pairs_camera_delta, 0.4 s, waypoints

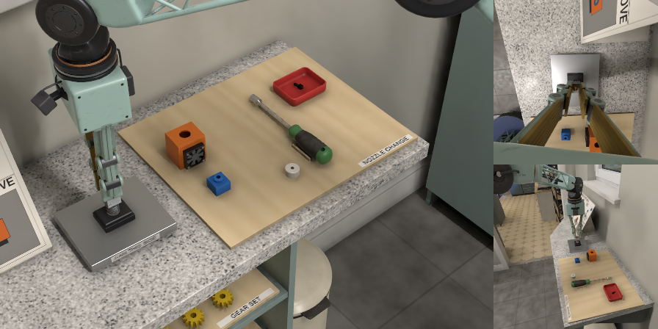R -225 28 1327, 1 72 70, -45 -62 64, 17. Base. Camera 1053, -1 -72 -70

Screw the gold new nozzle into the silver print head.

position x=+0 y=+0 z=+0 rotation rx=-0.2 ry=-25.3 rz=-24.7 | base forward=+0 left=+0 turn_left=+0.0
